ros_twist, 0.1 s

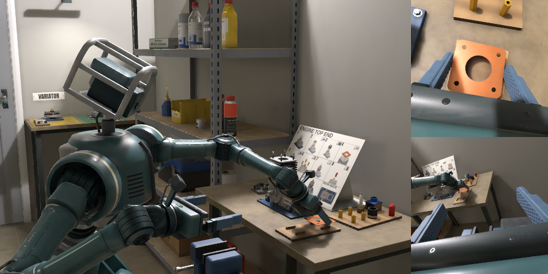R 403 -283 265, 63 77 -7, 77 -63 -9, 110. L 642 331 41, 53 41 -74, 61 -79 0, 79. Base. Camera 583 -1253 612, -20 96 -18, 98 21 -1

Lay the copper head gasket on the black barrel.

right_twist: {linear: {x: 0.000, y: 0.000, z: 0.000}, angular: {x: 0.00, y: 0.00, z: 0.00}}
right_gripper: {position: 0.110}
left_twist: {linear: {x: -0.036, y: 0.076, z: 0.195}, angular: {x: 0.00, y: 0.00, z: 0.00}}
left_gripper: {position: 0.077}
cmd_vel: {linear: {x: 0.000, y: 0.000}, angular: {z: 0.00}}
